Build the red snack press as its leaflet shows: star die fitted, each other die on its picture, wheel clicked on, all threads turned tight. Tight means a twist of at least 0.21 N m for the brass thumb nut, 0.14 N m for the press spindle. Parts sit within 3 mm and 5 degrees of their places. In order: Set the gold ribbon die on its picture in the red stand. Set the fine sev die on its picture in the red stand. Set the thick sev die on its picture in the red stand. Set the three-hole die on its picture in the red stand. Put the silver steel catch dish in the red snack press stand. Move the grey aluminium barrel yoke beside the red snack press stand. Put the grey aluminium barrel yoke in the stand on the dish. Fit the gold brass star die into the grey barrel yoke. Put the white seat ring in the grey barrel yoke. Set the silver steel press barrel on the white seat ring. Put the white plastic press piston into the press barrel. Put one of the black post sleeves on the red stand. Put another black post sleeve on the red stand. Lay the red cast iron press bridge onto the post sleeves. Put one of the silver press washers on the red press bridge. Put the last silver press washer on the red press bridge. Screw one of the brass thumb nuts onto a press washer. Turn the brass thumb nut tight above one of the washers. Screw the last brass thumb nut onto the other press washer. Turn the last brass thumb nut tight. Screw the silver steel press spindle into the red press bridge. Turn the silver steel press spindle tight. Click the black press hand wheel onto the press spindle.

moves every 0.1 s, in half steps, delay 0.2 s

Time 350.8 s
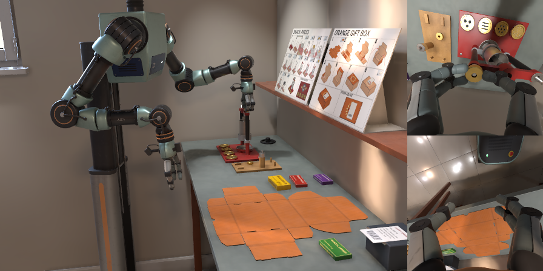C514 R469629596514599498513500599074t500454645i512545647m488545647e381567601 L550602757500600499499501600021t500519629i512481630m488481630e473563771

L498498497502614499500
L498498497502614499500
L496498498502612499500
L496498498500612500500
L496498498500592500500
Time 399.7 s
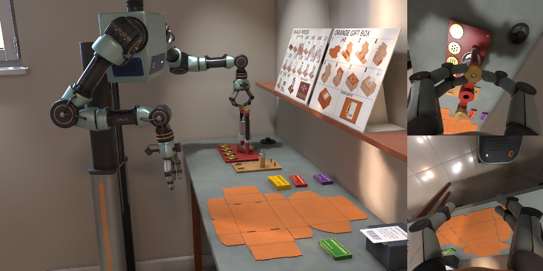C514 R468629596514599498513500599074t500454645i512545647m488545647e381567601 L546603787500600500598500519020t500519629i512481630m488482630e467543789

hold
L498496497500502500500
L498496497500504500500t500493497i500506498m500505498
Lt500498499i500502499m500502499
L498496497502490499500t500501500i500499500m500499500
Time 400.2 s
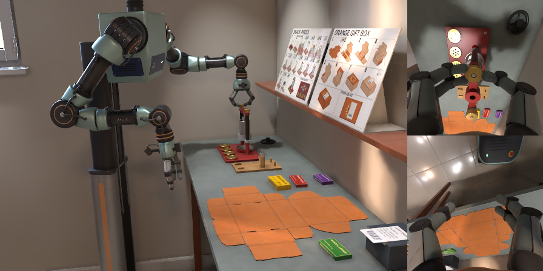C514 R468629596514599498513500599074t500454645i512545647m488545647e381567601 L546603787500600500599500511020t500519629i512481630m488481630e467544789

L496494498502448499500t500502500i500498500m500498500
L497494500500408500500t500502500m500498500
L497496500500390500500
L497498500500392500500
L497498500500388500500
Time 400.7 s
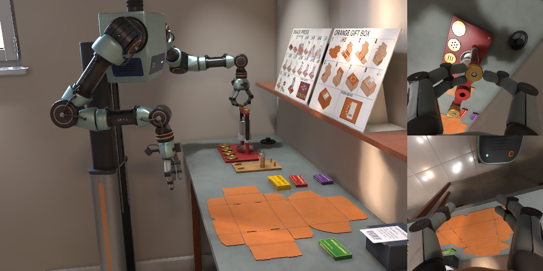C514 R468629596514599498513500599074t500454645i512545647m488545647e381567601 L546602787500600500577500563026t500522629i512479630m488479630e467543789

L496498498500390500500
L496496498500388500500
L496496498500390500500
L495498496500390500500
L495498496500388500500
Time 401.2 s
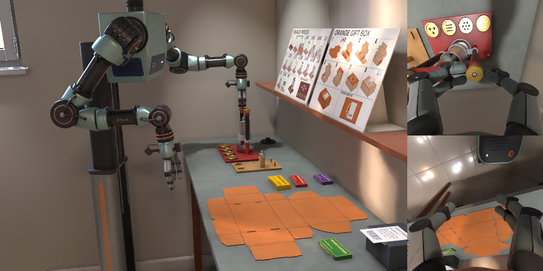C514 R468629596514599498513500599074t500454645i512545647m488545647e381567601 L546602788500600500494500600026t500522629i512479630m488479630e467543790

L498496497500390500500t500499499
L498496497502390499500
L498498497502388499500
L498498497500388500500
L498498497500390500500
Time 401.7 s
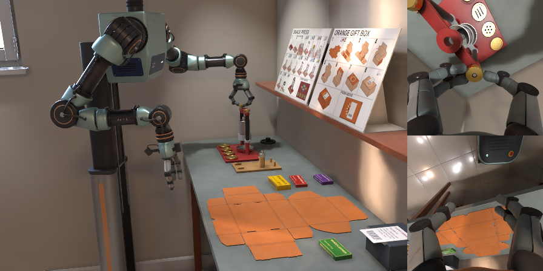C514 R468629596514599498513500599074t500454645i512545647m488545647e381567601 L545602787500600500406500533026t500522628i512479630m488479630e466542790

L499498496500388500500t500499500
L499498496500388500500
L498496497500388500500
L498496497500388500500
L500498497500390500500t500500501
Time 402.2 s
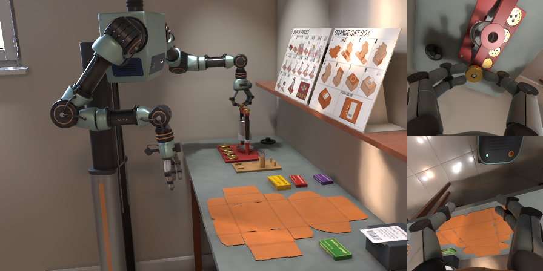C514 R468629596514599498513500599074t500454645i512545647m488545647e381567601 L545602787500600500425499434025t500521628i512479630m488478630e466542790

L500498497500388500500
L499498498502386499500m500501499
L499498498502388499500m500501500
L499498498500388500500
L500496497500390500500
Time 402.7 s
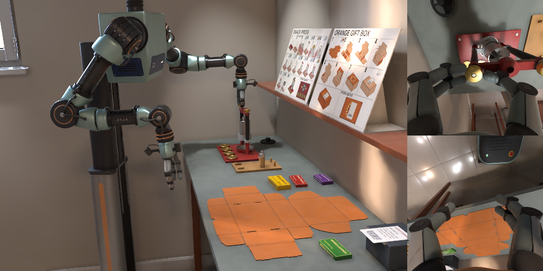C514 R468629596514599498513500599074t500454645i512545647m488545647e381567601 L546602787500600500521500402025t500521629i512479630m488479630e466543790

L500498497500390500500
L499500498500390500500t500499500i500501500m500501500
L499498498500420500500t500496500i500505500m500500501
L499498498500464500500t500498499i500502499m500502499
L498498497500522500500t500495497i500504498m500505498
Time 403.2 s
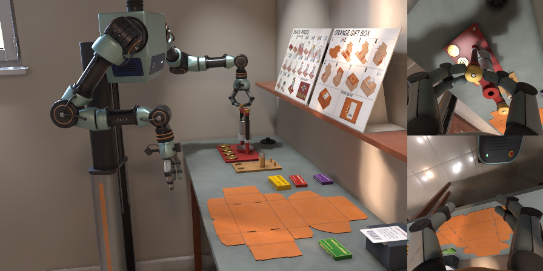C514 R468629596514599498513500599074t500454645i512545647m488545647e381567601 L546603787500600500592500461024t500520629i512479631m488479631e467543789

L497498495500576500500t500492495i500507496m500508496
L497496495500606500500m500507497
L498496497502614499500t500494497i500506497m500505498
L496496498502612499500t500494497i500507497
L496496498500612500500t500492497i500508498m500507498
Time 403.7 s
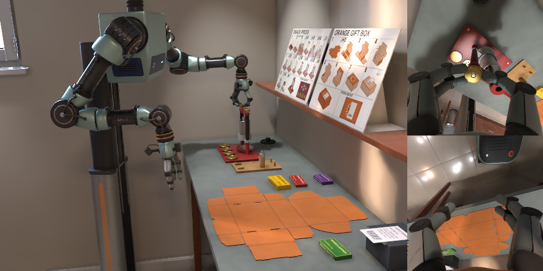C514 R468629596514599498513500599074t500454645i512545647m488545647e381567601 L546603787500600500549500413021t500519628i512480630m488481630e467543789

L496496498500614500500
L497496500500612500500i500508497
L499496498500612500500
L499496498500612500500
L499496498500612500500
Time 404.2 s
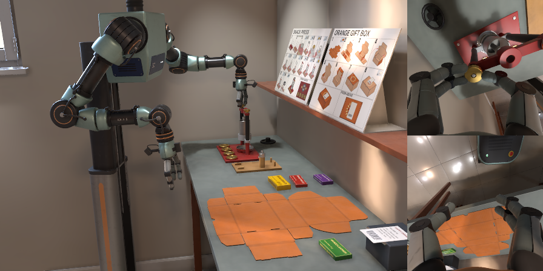C514 R468629596514599498513500599074t500454645i512545647m488545647e381567601 L545603787500600500448500415020t500519629i512481630m488481630e466543790

L499496498500612500500
L499496498500612500500
L499496498500614500500
L500496497500612500500
L500496497500610500500
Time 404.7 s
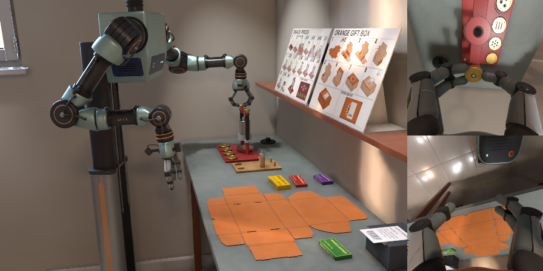C514 R468629596514599498513500599074t500454645i512545647m488545647e381567601 L545603787500600500400500505020t500519629i512481630m488481630e466542790

L500496497500610500500
L500496497500610500500
L500496497500614500500
L499496496500612500500
L501496494500610500500
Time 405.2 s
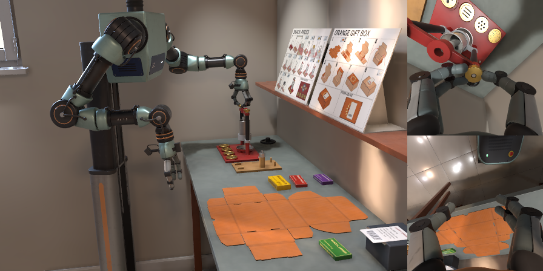C514 R468629596514599498513500599074t500454645i512545647m488545647e381567601 L545603788500600500456499590020t500519629i512481630m488481630e466543790

L501496494500612500500
L501496494499612498500
L499496496500612500500
L498496494500612500500
L498496494500610500500
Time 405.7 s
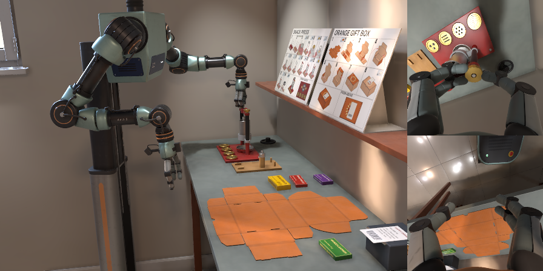C514 R468629596514599498513500599074t500454645i512545647m488545647e381567601 L546603788500600500556500583020t500519629i512481630m488481630e466543789

L498496494500612500500
L498496494500590500500
L498496497500544500500
L498496497500512500500
Lt500493497m500505498
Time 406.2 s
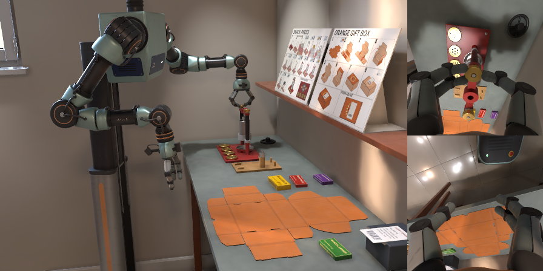C514 R468629596514599498513500599074t500454645i512545647m488545647e381567601 L546603787500600500599500514020t500519629i512481630m488481630e467543789

Lt500495497i500506497m500504498
L498496497500502500500t500492496i500507496m500506497
L498496497500504500500t500493497
Lt500496498i500504498m500503499
L498496497502498499500t500499500i500501500m500501500
L498496497502476499500t500501500i500499500m500499500
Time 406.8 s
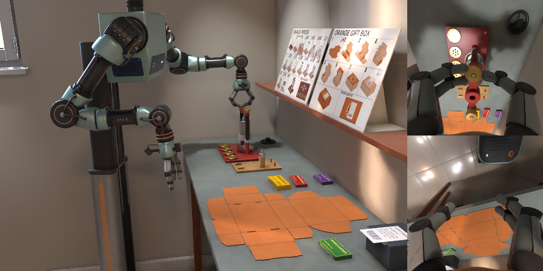C514 R468629596514599498513500599074t500454645i512545647m488545647e381567601 L546603787500600500599500512021t500519629i512481630m488481630e467543789

L498496497500432500500t500503500i500498500m500497500
L497496500500400500500
L497496500500392500500
L497496500500388500500
L497498500500388500500
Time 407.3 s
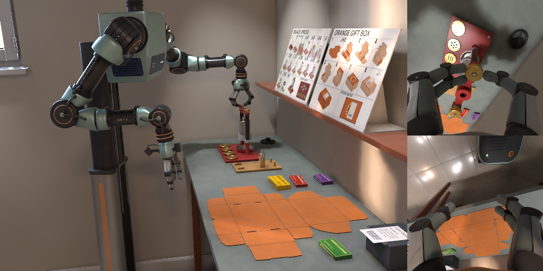C514 R468629596514599498513500599074t500454645i512545647m488545647e381567601 L546603787500600500584500554026t500522629i512478631m488479631e466543789

L494498499500388500500
L496498498500390500500
L496496498500388500500
L496496498500388500500
L495498496500388500500
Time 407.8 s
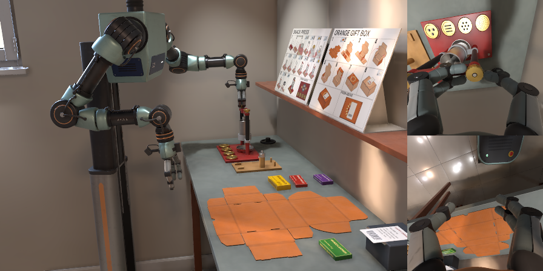C514 R468629596514599498513500599074t500454645i512545647m488545647e381567601 L546603788500600500485500599027t500523629i512478631m488478631e466543790

L497498495500388500500
L498498497500390500500
L498498497500390500500
L498496497500388500500
L498496497500388500500
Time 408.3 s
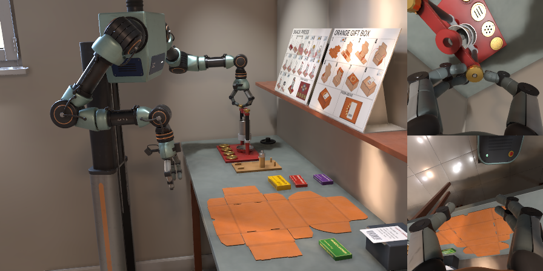C514 R468629596514599498513500599074t500454645i512545647m488545647e381567601 L545603787499600500407499536027t500523629i512478631m488478631e466543790

L499498496500388500500
L499498496502388499500
L498498497502390499500
L499498498500388500500
L499496498500386500500
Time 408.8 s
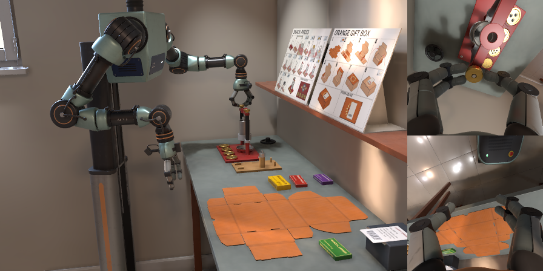C514 R468629596514599498513500599074t500454645i512545647m488545647e381567601 L546603787500600500423500436027t500523629i512478631m488478631e466543790

L500496497500390500500
L500498497500390500500
L499498498500388500500
L499496498502388499500
L499498498502388499500
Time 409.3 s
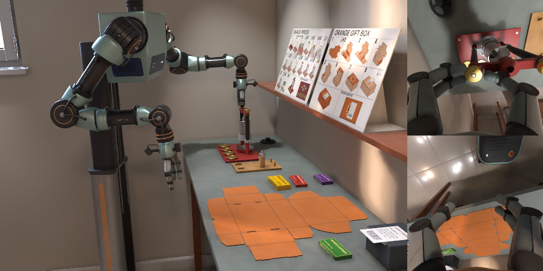C514 R468629596514599498513500599074t500454645i512545647m488545647e381567601 L546603787500600499518499402027t500523629i512478631m488478631e467543789

L499500498500388500500
L499500498500400500500t500494500i500505500m500505500
L499498498500438500500
L499496498500486500500t500498500i500499500m500505500
L498496497500540500500t500498498i500503498m500503498
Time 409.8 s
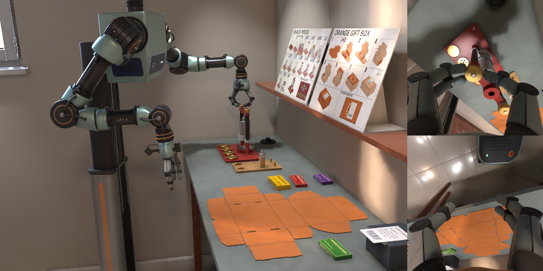C514 R468629596514599498513500599074t500454645i512545647m488545647e381567601 L546603787500600500592500460023t500520629i512480631m488480631e467544789

L498498497500584500500t500491495i500509496m500507496
L498498497502600499500t500489494i500511495m500509495
L498496497502602499500t500489494i500511495
L498496497500602500500t500488493i500512495m500510495
L498496497500604500500t500489494i500511495m500509495
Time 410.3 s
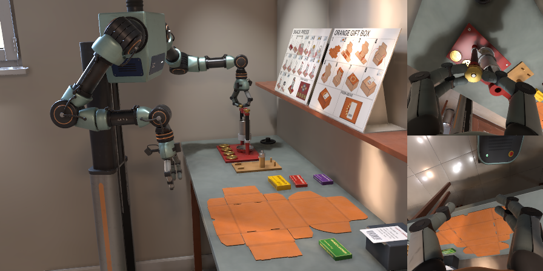C514 R468629596514599498513500599074t500454645i512545647m488545647e381567601 L546603787500600500555500417020t500519629i512480630m488481630e466543789

L499496498500604500500t500488493m500510495
L499496498500602500500t500487492i500513494m500511494
L499496498500602500500t500486492m500512494
L499496498500604500500
L499496498500604500500m500511494
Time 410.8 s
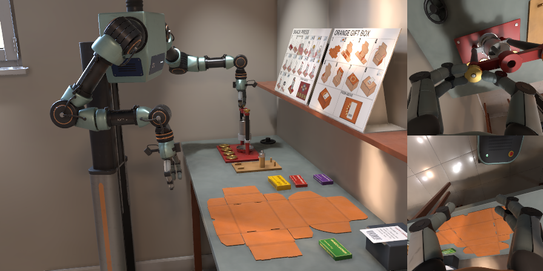C514 R468629596514599498513500599074t500454645i512545647m488545647e381567601 L545603787500600500462500407020t500518629i512481630m488481630e466543789

L499496498500604500500
L500496497500604500500
L500496497500604500500
L500496497499604498500
L500496497499602498500
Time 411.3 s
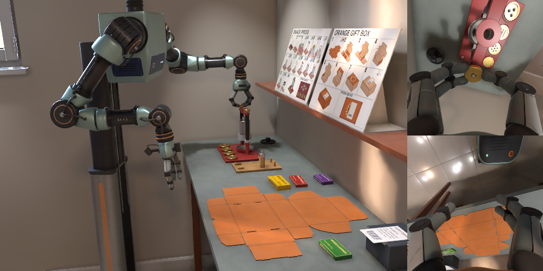C514 R468629596514599498513500599074t500454645i512545647m488545647e381567601 L545603787499600500402499480020t500519629i512481630m488482630e466543790

L500496497500600500500
L500496497500602500500
L502496496500602500500
L498498497500486500500
Lt500487492i500512494m500509495
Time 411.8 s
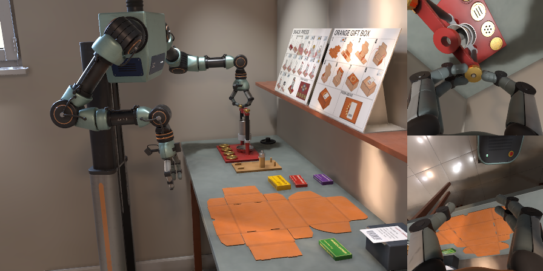C514 R468629596514599498513500599074t500454645i512545647m488545647e381567601 L545603788499600500427499569020t500519629i512481630m488482630e466543789

hold
hold
hold
L499496498500514500500t500489494i500510496m500508497
L499496498500528500500i500509496
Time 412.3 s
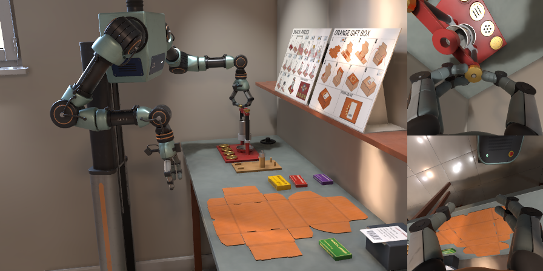C514 R468629596514599498513500599074t500454645i512545647m488545647e381567601 L545603788499600500417500557020t500518629i512481630m488482630e466543790

L499496498502532499500i500510496
L499496498502530499500m500509496
L499496498500532500500
L499496498500532500500
L499496498500530500500
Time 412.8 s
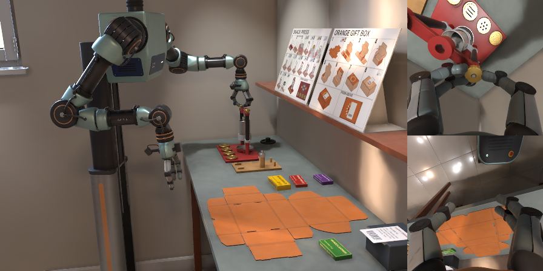C514 R468629596514599498513500599074t500454645i512545647m488545647e381567601 L545603788500600500434500575020t500519629i512481630m488482630e466543790

L499496498500530500500
L499496498501532502500
L499496498501532502500
L499496498500530500500
L499496498502530499500
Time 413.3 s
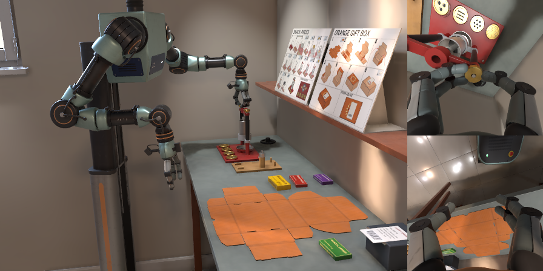C514 R468629596514599498513500599074t500454645i512545647m488545647e381567601 L545603788499600500457500590020t500519629i512481630m488482630e466543789

L499496498502530499500
L499496498500528500500
L499496498500518500500
hold
hold
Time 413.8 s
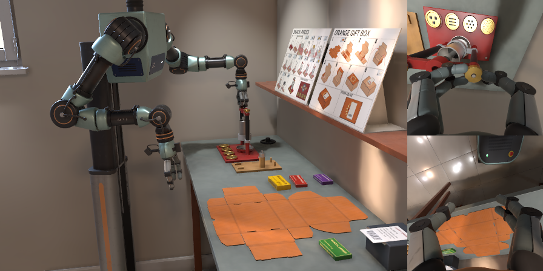C514 R468629596514599498513500599074t500454645i512545647m488545647e381567601 L546603788499600500486500599020t500519629i512481630m488482630e467543789

L499496498500504500500t500487492i500511495
Lt500490494i500509496m500508497
Lt500496498i500503499m500503499
L499496498502490499500t500501500i500499500m500499500
L498494497502450499500t500502500i500498500m500498500
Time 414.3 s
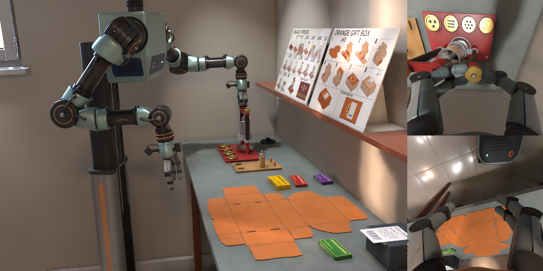C514 R468629596514599498513500599074t500454645i512545647m488545647e381567601 L546603788499600500489500599020t500519629i512481630m488482630e467543789

L497494495499410498500t500502500i500498500m500498500
L497496495499394498500
L495498496500392500500t500501500
L497496495500392500500i500501500
L497496495500388500500i500501500
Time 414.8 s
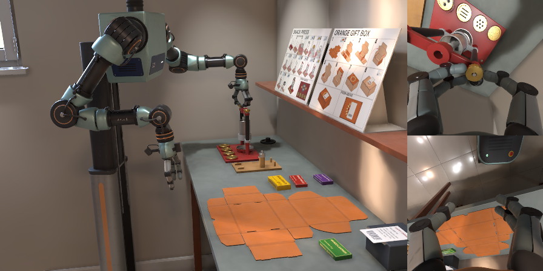C514 R468629596514599498513500599074t500454645i512545647m488545647e381567601 L546603788500600500430500571026t500522629i512478631m488479631e466542790

L498498497500390500500
L498498497500386500500
L500498497500384500500
L500498497500384500500
L499498496500384500500
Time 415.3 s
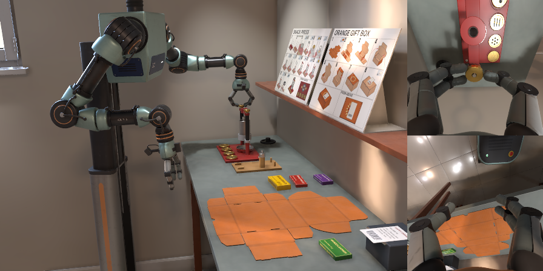C514 R468629596514599498513500599074t500454645i512545647m488545647e381567601 L545603787500600500404500473026t500522629i512479631m488479631e466543790

L499498496500386500500i500502500m500502500
L498500497500418500500i500505500m500505500
L499498498500462500500m500501500
L496498498500520500500t500499499i500500499m500501499
L495498496502570499500t500492497i500504497m500506497
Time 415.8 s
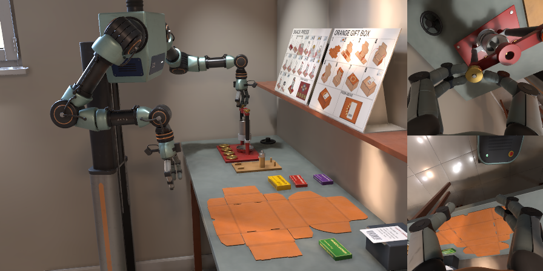C514 R468629596514599498513500599074t500454645i512545647m488545647e381567601 L546603787499600500462500407024t500522629i512481631m488480631e467543789

L496496498502594499500t500486494i500510495m500511495
L496496498500598500500t500486492i500512494m500512494
L497496500500600500500t500486493i500513494m500512494
L497496500500602500500t500485492i500514493m500514493
L499496498500600500500
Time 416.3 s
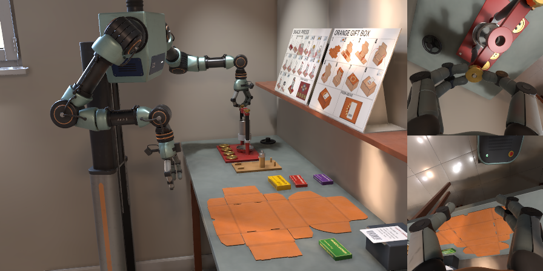C514 R468629596514599498513500599074t500454645i512545647m488545647e381567601 L545603787500600500411500454021t500520629i512481630m488481630e466543790

L499496498500600500500i500515493
L499496498500602500500
L498498497500496500500
hold
hold
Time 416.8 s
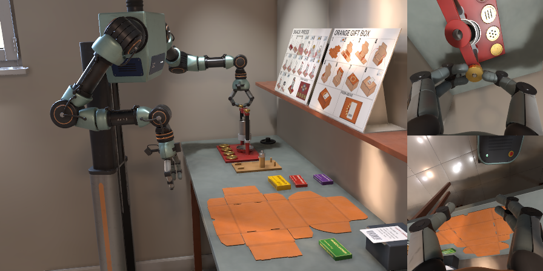C514 R468629596514599498513500599074t500454645i512545647m488545647e381567601 L546603788500600500407500537021t500520629i512481630m488482631e466542790

hold
hold
L498498497500512500500
L498498497500526500500t500483490i500515492m500514493
L498498497501530502500i500516492
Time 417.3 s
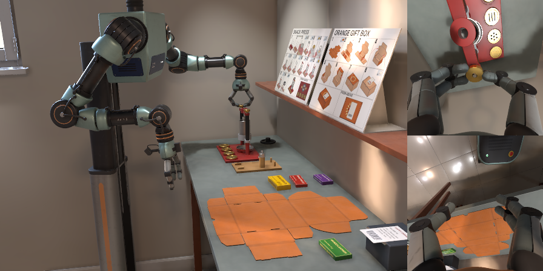C514 R468629596514599498513500599074t500454645i512545647m488545647e381567601 L545603787500600500402501521021t500520629i512481630m488482631e466542790

L498498497501532502500
L498498497500534500500
L498498497500532500500
L498498497500524500500
L498498497500516500500
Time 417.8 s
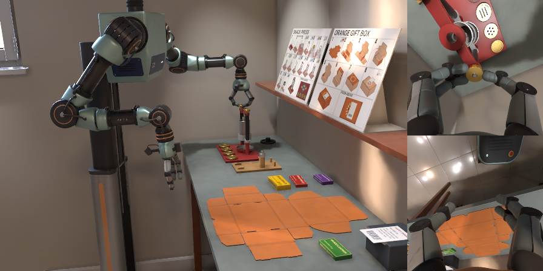C514 R468629596514599498513500599074t500454645i512545647m488545647e381567601 L546603788500600500412501547021t500520629i512481631m488482631e466542790

L498498497503512500500
L498498497500500500500
hold
hold
hold
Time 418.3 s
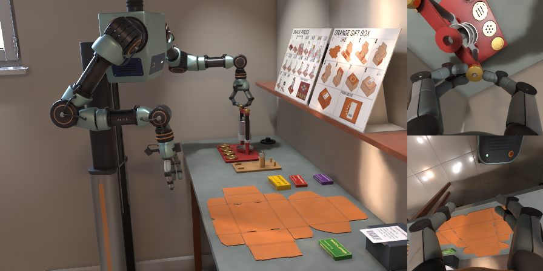C514 R468629596514599498513500599074t500454645i512545647m488545647e381567601 L546603788501600499415501552021t500520629i512481631m488482631e466542790

hold
Lt500484490i500515492m500513493
Lt500492496i500508497m500506497
Lt500501500i500501500m500500501
Lt500502500i500498500m500498500
Lt500503500i500497500m500497500
Lt500503500i500495500m500496500
Lt500503500m500496500
hold
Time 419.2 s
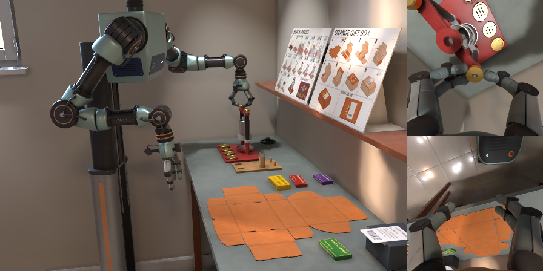C514 R468629596514599498513500599074t500454645i512545647m488545647e381567601 L546603787501600499415501552027t500523629i512478631m488479631e466542790

Lt500501500
L499496498
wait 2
Lt500498500i500501499m500501499
Lt500494500i500505499m500506499
L496498498501500502500i500505500
Lt500499500i500505500m500505500
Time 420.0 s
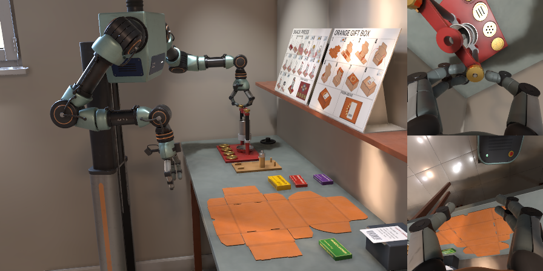C514 R468629596514599498513500599074t500454645i512545647m488545647e381567601 L546603787501600499415501552028t500523629i512477630m488478631e466542790

Lt500503500i500505500m500502500
Lt500499499i500502499m500502499
Lt500490495i500507496m500507496
Lt500484491i500512493m500512493
Lt500488494i500510495m500510495
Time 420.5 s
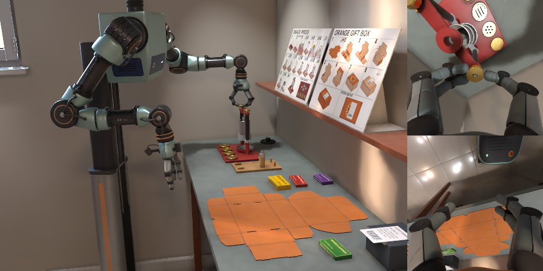C514 R469629596514599498513500599074t500454645i512545647m488545647e381567601 L546603787500600500415500552021t500521629i512482630m488482630e466543790

Lt500488494i500511495m500512495
hold
L497498500502508499500
L497498500502520499500
L497498500501528502500t500487493i500512494
L496498498501532502500t500485492i500514494m500513494
L496498498500530500500t500483490i500515492m500514492
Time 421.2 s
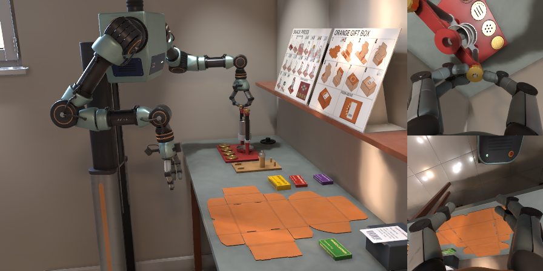C514 R468629596514599498513500599074t500454645i512545647m488545647e381567601 L546603788501600500420500560021t500521629i512482630m488483630e466543790

L496498498500494500500t500482490i500517492m500515492
Li500517491m500514492
hold
hold
hold
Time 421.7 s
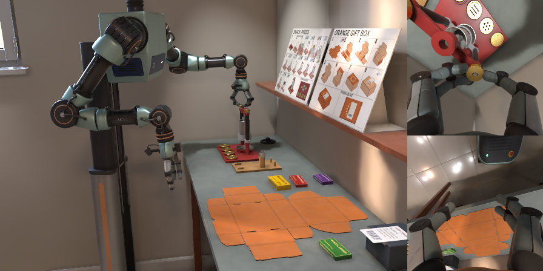C514 R468629596514599498513500599074t500454645i512545647m488545647e381567601 L546603788501600500424500565021t500521629i512481631m488483630e466543790

Lt500486493i500513494m500511495
Lt500495498i500505498m500504498
Lt500501500i500499500m500499500
Lt500502500i500498500m500498500
L498498497t500504500i500497500m500497500
Lt500504500i500496500m500496500
Lm500496500
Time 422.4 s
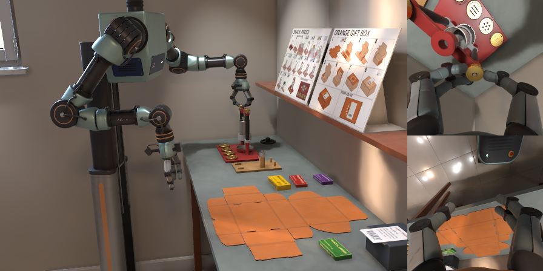C514 R468629596514599498513500599074t500454645i512545647m488545647e381567601 L546603788500600500424500565024t500522629i512479631m488482631e466543790

Lt500501500i500498500m500496500
hold
hold
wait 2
L497470492500498500500t500501500i500499500m500498500
L496446481500496500500
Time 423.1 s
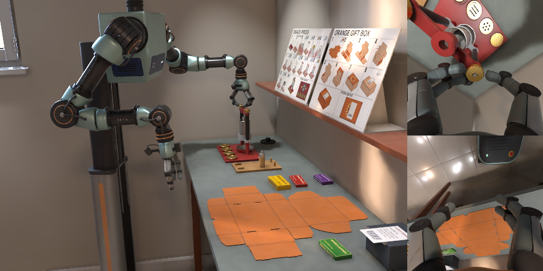C514 R468629596514599498513500599074t500454645i512545647m488545647e381567601 L546603788500600500424500565032t500525629i512476631m488476631e466543790

L498448452499486498500m500499500
L500462420497478495500
L502478398497472495500
L503496396497470495500
L506508396497472495500
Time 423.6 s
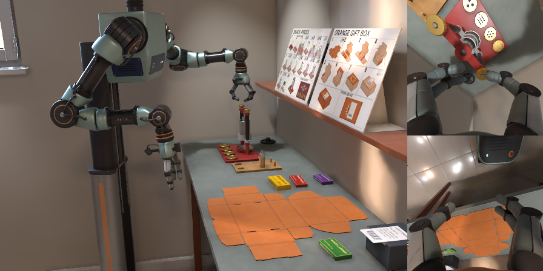C514 R468629596514599498513500599074t500454645i512545647m488545647e381567601 L546593775503600499416502555034t500526629i512475631m488475631e467543789

L508518397495472496500
L510528403496472498500
L511538407496472498500
L513548410496474498500
L517554415497476500500
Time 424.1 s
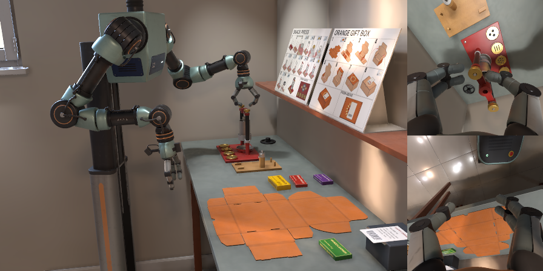C514 R468629596514599498513500599074t500454645i512545647m488545647e381567601 L549598748506600497405507530034t500526629i512475631m488475631e473567766

L521558417500476503500
L522560419501476504500
L522560419502476503500
L522560419503476505500
L521562425503478505500
